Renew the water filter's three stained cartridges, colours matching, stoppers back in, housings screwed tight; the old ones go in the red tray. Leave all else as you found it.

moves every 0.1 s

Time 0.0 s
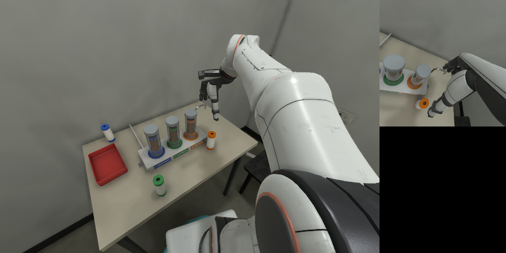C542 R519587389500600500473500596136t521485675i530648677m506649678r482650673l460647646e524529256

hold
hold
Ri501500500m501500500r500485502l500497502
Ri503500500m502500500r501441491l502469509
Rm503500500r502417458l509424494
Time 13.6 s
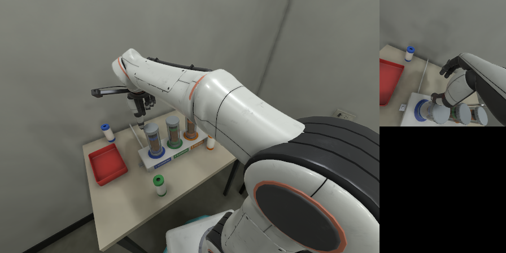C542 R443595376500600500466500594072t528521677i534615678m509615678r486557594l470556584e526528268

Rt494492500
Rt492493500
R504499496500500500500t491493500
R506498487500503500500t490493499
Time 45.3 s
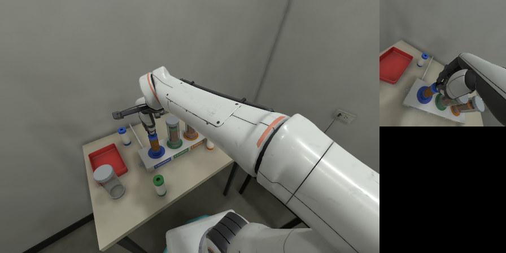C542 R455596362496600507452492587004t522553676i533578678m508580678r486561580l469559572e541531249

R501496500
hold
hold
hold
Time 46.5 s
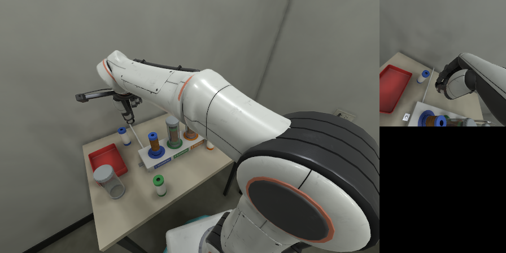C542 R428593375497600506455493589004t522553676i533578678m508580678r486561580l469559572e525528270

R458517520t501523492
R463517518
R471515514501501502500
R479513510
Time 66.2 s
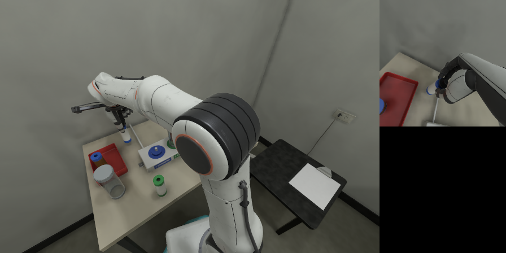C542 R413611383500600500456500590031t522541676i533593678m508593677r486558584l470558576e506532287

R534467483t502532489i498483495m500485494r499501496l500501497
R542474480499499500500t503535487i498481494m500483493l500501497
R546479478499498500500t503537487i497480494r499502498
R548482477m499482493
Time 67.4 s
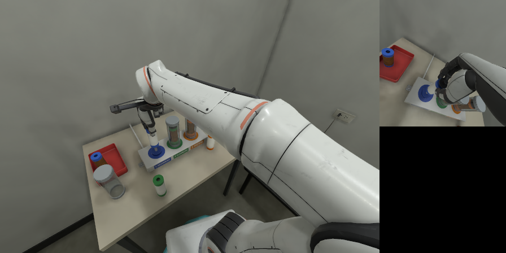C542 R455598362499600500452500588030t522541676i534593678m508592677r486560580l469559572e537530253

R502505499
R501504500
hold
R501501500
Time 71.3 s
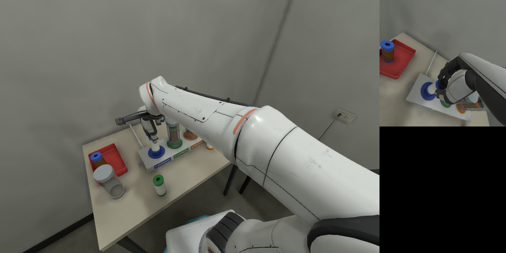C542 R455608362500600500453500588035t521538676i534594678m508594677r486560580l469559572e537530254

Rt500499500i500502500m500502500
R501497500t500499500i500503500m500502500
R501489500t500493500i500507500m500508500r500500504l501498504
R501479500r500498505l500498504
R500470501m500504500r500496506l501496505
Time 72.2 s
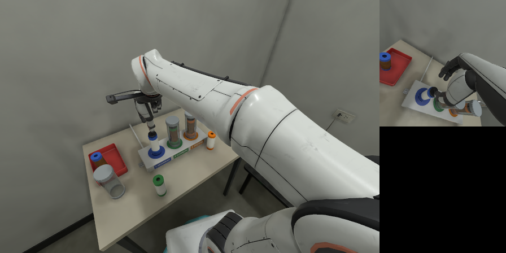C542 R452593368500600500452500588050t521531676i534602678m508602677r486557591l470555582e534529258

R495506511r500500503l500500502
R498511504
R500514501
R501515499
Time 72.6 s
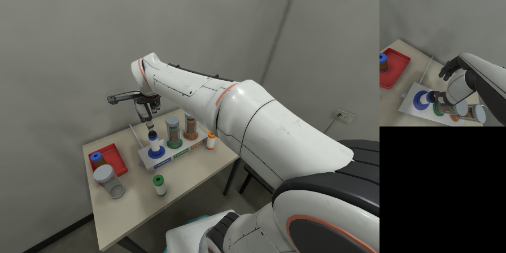C542 R451597371500600500452500588050t523530676i534602678m508602677r486557594l469555584e532528261

R502517499l501500500
R502520499t498501501m500500501
R502523499
R502524499
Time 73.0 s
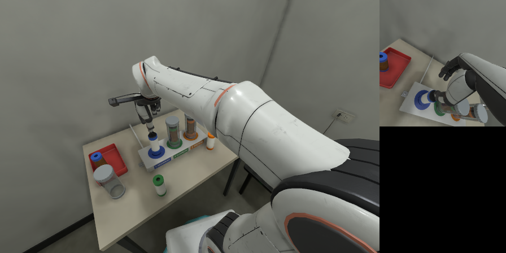C542 R451598370500600499452501588048t522532676i534602678m508602678r486557594l470555584e531528262

R502521500
R502504501t499497502
R501486502t499496502
R501481501t498495501
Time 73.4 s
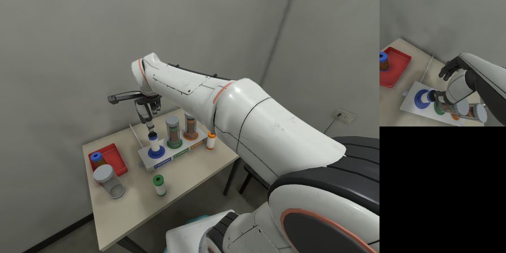C542 R451596370501600497453503588050t521531677i534602678m508602678r486557594l470555584e531528262

R501485500503499501500t500499500
R501496500t501501499
hold
hold
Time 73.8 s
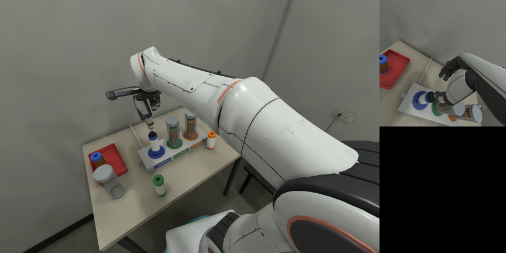C542 R451593371500600500452500588050t521531677i534602678m508602678r486557594l470555584e532528261

hold
R494497488500498500500t500497500i500503500m500503500
R487495475500495500500t500492500i500508500m500509500
R481493465500493500500t500488500i500512500m500512500
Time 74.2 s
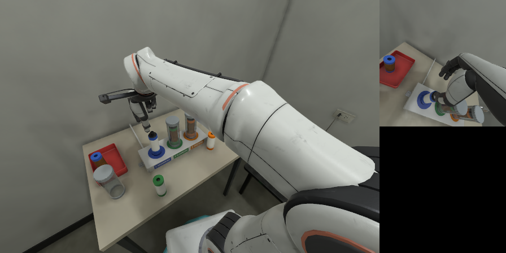C542 R447592364500600500448500585061t521526677i534608678m509608678r486557594l470555584e534529259

R477492459500492500500
R476493456500491500500i500504500
R475493454499490501500
R475493454499491501500
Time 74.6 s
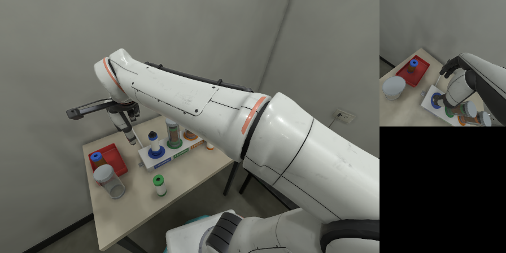C542 R436588345500600501437499578074t521519677i534614678m509614678r486557594l470555584e540530257

R475494454499491500500
R475498456498491500500
R476501457498491501500
R479506462498492501500
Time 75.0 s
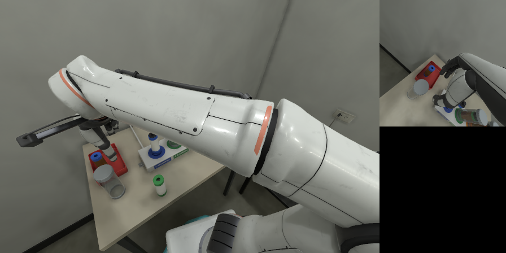C542 R425588326500600501427499569074t521518677i534614678m509614678r486557594l470555584e544530259

R483510469499493500500
R489514479499494500500
R494515488498496501500
R498513496498498501500
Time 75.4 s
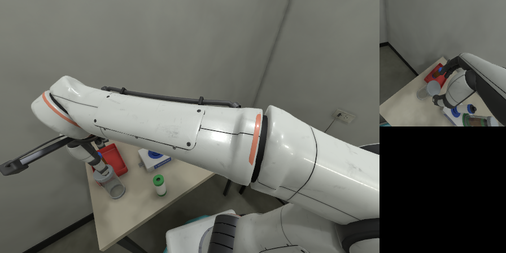C542 R421593318501600501423500563074t521518677i534614678m509614678r486557594l470555584e545530261

R500510499499498501500
R501506500
R502504500
R501502500
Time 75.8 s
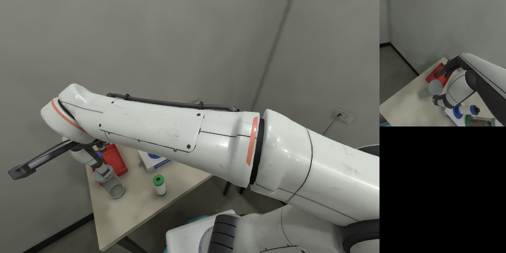C542 R421597317500600500422500562074t521518677i534614678m509614678r486557594l470555584e545530261

hold
hold
hold
R501508500
R502516499
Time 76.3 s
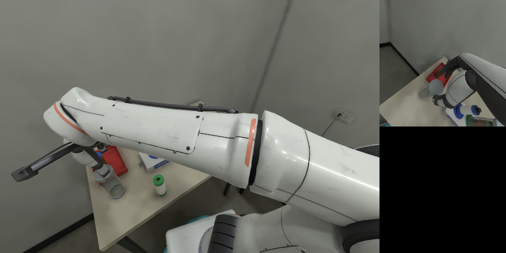C542 R421599317500600500422500562074t521518677i534614678m509614678r486557594l470555584e545530261

R502518499
R501515500
R501512500
R501509500
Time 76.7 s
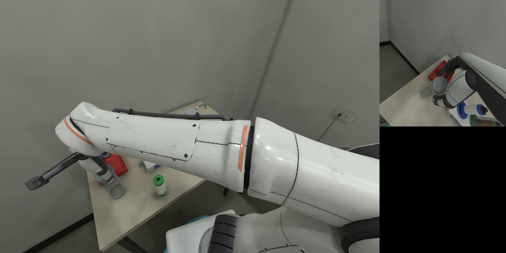C542 R421606317500600500422500562074t521518677i534614678m509614678r486557594l470555584e545530261

hold
hold
hold
Rt500507500i500495500m500495500
hold
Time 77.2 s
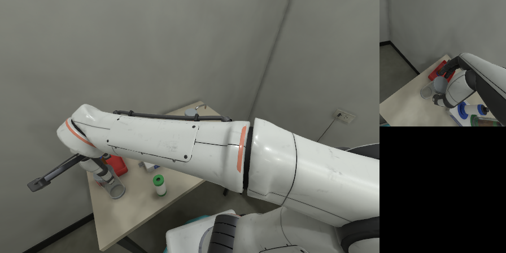C542 R421606317500600500422500562068t521522677i534612678m509612678r486557594l470555584e545530261

Ri500495500m500494500
Rt500504500i500495500m500494500
Rt500503500i500495500m500494500
Rt500503500i500495500m500494500
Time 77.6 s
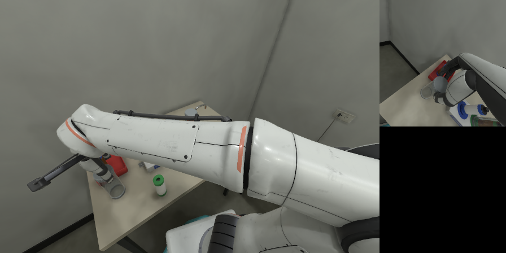C542 R421606317500600500422500562057t521526677i534605678m508605678r486557594l470555584e545530261

Rt500499500i500495500m500499500
Ri500495500
Rt500508499i500498500m500495499r500500499
Rt502525495i499492498m500488496r500500496l500501497
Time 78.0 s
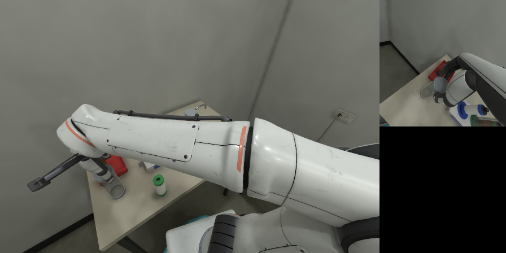C542 R421606317500600500422500562055t521527677i534603678m508603678r486557593l470555584e545530261

Rt503538490i498485496m500482494l501500496
Rt503540489i498482495m500481493r500500496l501501496
R501495501t503540489i498480495m500479493r500500496l501501496
R501487501r500500496
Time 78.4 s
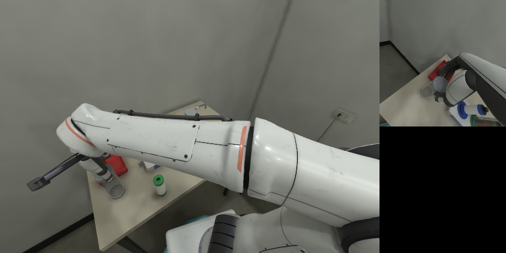C542 R421605317500600500422500562052t522529676i534602678m509602678r486557588l470557579e545530261

R502475502500499500500i497481496r500501496l500501497
R504463505500498500500r499501496l500501497
R508456510500497500500
R513454516500496500500r500501496l500501497
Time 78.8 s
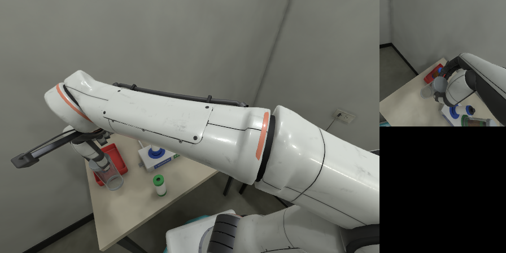C542 R423590320500600500419500559052t522529676i534602678m509602678r486558583l470558575e546530260

R518455523500496500500
R521459528500497500500
R524461532500497500500r499502498l500501499
R526466533500496499500
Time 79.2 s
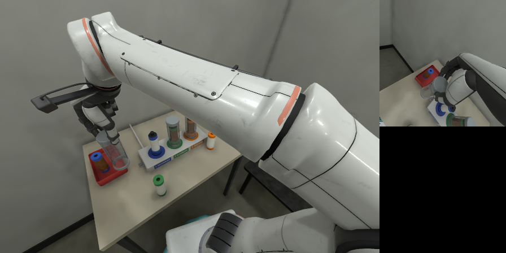C542 R432572332499600500416500555052t522529676i534602678m509602678r486560580l469559573e543530256

R527467535500496499500
R528470536500497500500
R529472538500497500500
R530474538500497499500
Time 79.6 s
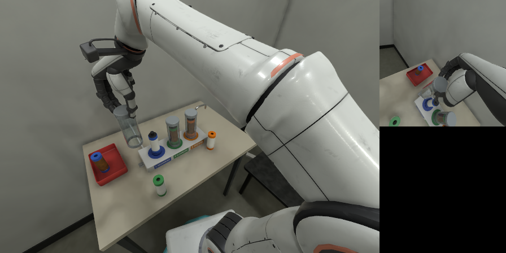C542 R444560348499600499413500550052t522529676i534602678m509602678r486560580l469560573e535529257

R528480537501497499500
R526488534501497499500
R522498527500498499500
R514507517500499499500
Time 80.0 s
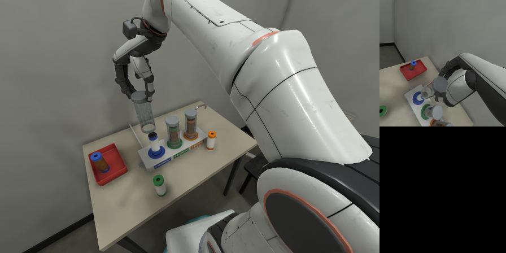C542 R454556361500600500411500546052t522529676i534602678m509602678r486560580l469560573e528528263

R507512508500499499500
R503511503
R501509500
R501506499
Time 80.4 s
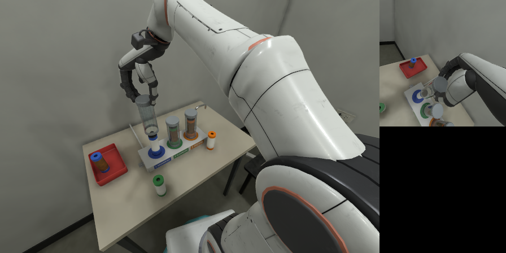C542 R455561362500600499411501546052t522529676i534602678m509602678r486560580l469560573e528528263

R501503499
hold
hold
hold
R501508500
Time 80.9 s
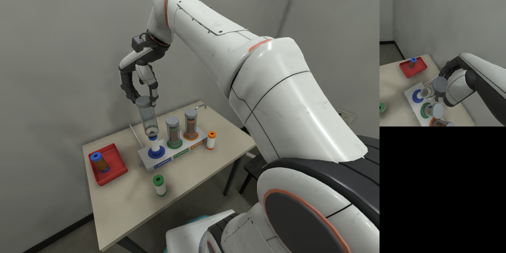C542 R456562362500600500411501546052t522529676i534602678m509602678r486560580l469560573e528528263

R501520500
R500532499
R501539499
R501540500
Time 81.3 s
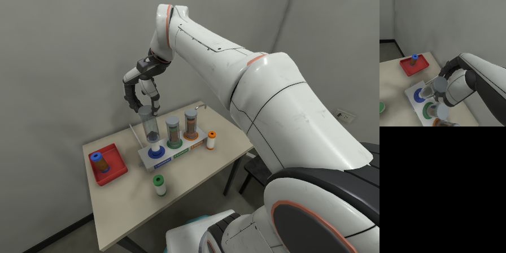C542 R455575362501600499411501546052t522529676i534602678m509602678r486560580l469560573e530528260

R501535500
R501527499
R501519499
R501513499
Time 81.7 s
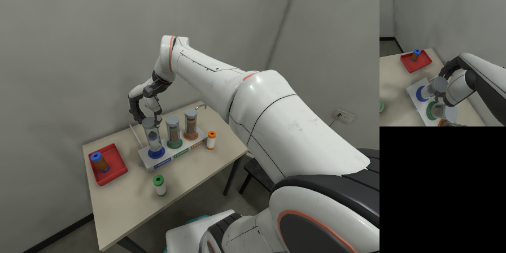C542 R455588362500600499411501546052t522529676i534602678m509602678r486560580l469560573e530528259

R501509500
R501505500
R501503500
R501502499
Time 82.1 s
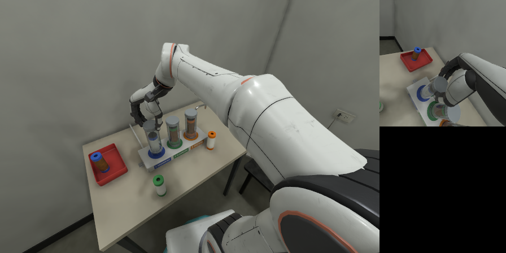C542 R456591362500600500411501546052t522529676i534602678m509602678r486560580l469560573e530528259

R501501499
R500500500
hold
hold
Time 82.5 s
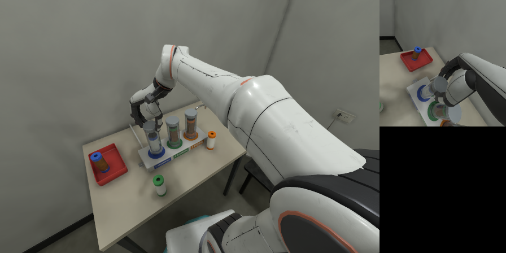C542 R455592362500600500411501546052t522529676i534602678m509602678r486560580l469560573e530528259

hold
R500501500
R500504500
R500506499
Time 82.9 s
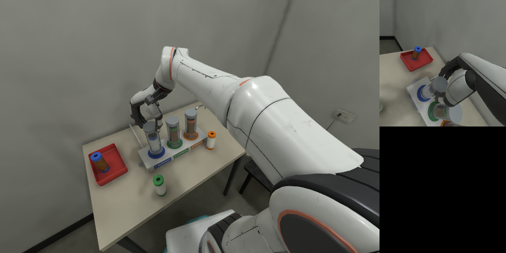C542 R455594363500600500411501546052t522529676i534602678m509602678r486560580l469560573e530528259

R500504499
R501503499
R501503500
R500503500
hold
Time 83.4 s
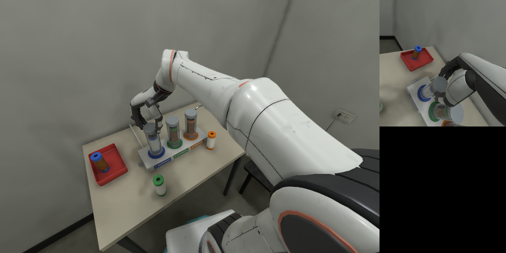C542 R455595362500600500411500546052t522528676i534601678m509602678r486560580l469560573e530528259

Rm499481494r500501499
hold
R500503500500501500500
R500503500500511500500
R501503500500521500500
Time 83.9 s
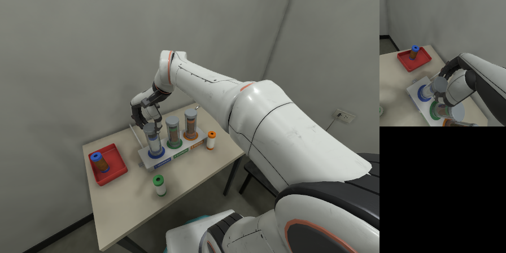C542 R455595362500600499417501555052t522528676i534601678m508602678r486561579l469560572e531529258

R501503500500525500500
R500503500500527500500
R500503500501527500500
R500503500501526499500
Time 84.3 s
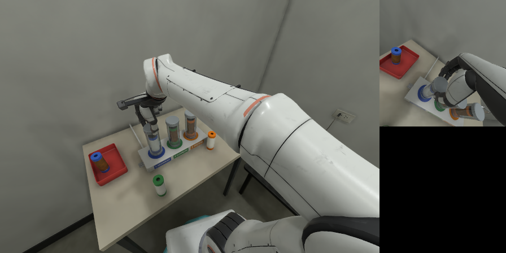C542 R455595363500600500445500583052t522529676i534601678m508602678r486561579l469560572e536530254

R500503500500527499500
R500502500500524500500
R500498500501515500500
R500494500
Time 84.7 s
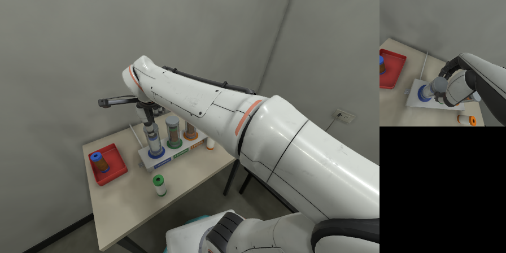C542 R455595363499600500471500596052t521529676i534602678m508602678r486561579l469560572e538530255

R500493500
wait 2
R501497500500500500500t502521496i499490498m500490497
R501499500t499500500i500499500m500499500
Rt500499500i500501500m500501500
Rt500499500i500502500m500502500
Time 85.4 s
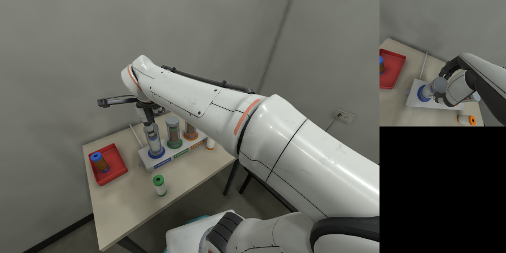C542 R455595363500600500470500596056t521526677i534603678m508603679r486561579l469560572e538530255

Rt500499500i500502500m500502500
R500500501t500498500i500503500m500502500
R498499507t500493500i500508500m500507500r500498505l501497503
R495498513500499500500t500490499i500510499m501510499l500498504
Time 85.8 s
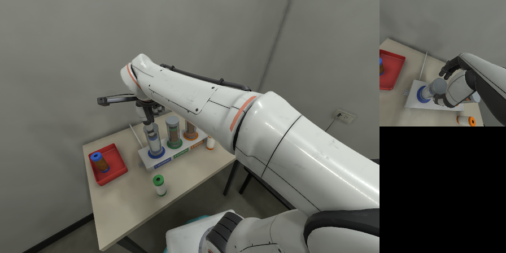C542 R454594364500600500470500596065t521521677i534608678m508607679r486560581l469559573e537529256

R484499510500494500500i500507500r500496506l501497508
R474499506500490500500t501499499r500499508l500499505
R472499509500488500500t502506500r500499506
R476499516500487501500t501509500r500501505l501500502
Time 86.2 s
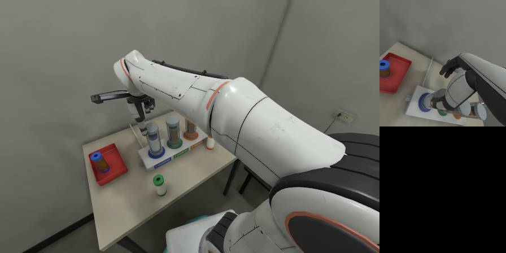C542 R444594368501600499456501590084t525509676i534615678m509615678r486557591l469556580e531528263

R486500523500486501500t498511500r500500503l501500502
R496500525501486501500t495511500r500500503l501500502
R508500523501486501500t492507500l500500502
R517501518500486501500t488502500
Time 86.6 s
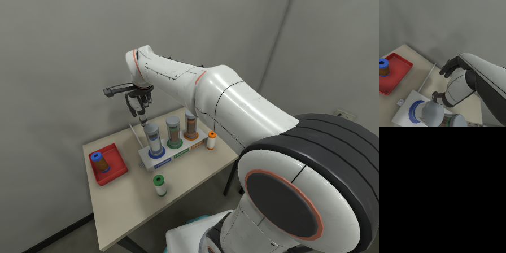C542 R443594378501600500439501579067t524527676i534615678m509615678r486557594l469556583e525528270

R523501508500486501500t490496501l501499502
R525500498501486501500t493493501
R523500486501487501500t497490501
R519500477500487500500t500491500
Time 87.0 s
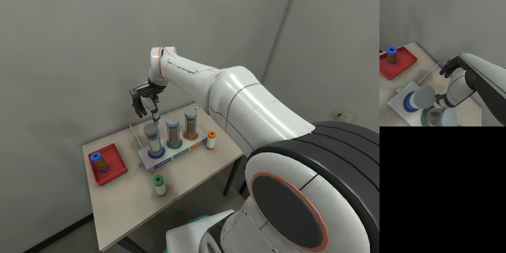C542 R451594377500600501426499567070t515524676i534615678m509615678r486557594l470555585e527528267

R510500471499487500500t503491500
R501500468499487500500t506493500
R490500469499487500500t509497501
R481500473499488499500t509502501
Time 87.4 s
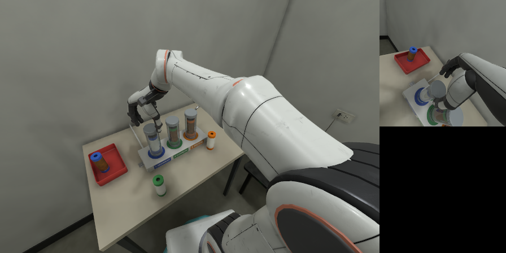C542 R450594364500600501413499549084t518509676i534615678m509615678r486557594l470555585e530528261

R474500481499487500500t508506501
R470501490499487500500t505510500
R472501501499487500500t501511500
R476501510499487501500t497512499
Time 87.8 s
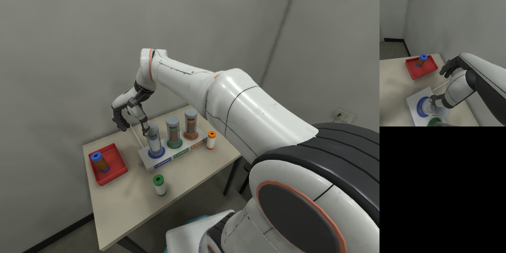C542 R439595360501600500405501531077t530516677i534615678m509615678r486557594l470555585e527528267

R485501519500487501500t493509499
R494501523500487501500t491504500
R506501523500486501500t489498500
R515501519500486501500t492494500
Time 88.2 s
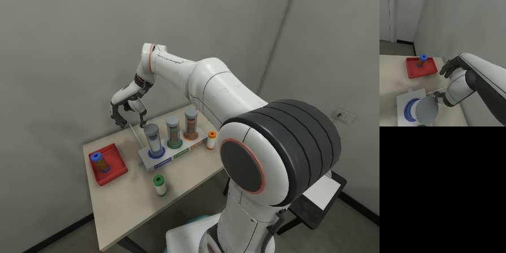C542 R436595368500600500401500514065t523529676i534615678m509615678r486557594l470555585e521528278

R523501511500487500500t494490501
R528500501499487500500t498488501
R528500490499487500500t501489501
R525500483499488499500t504491500
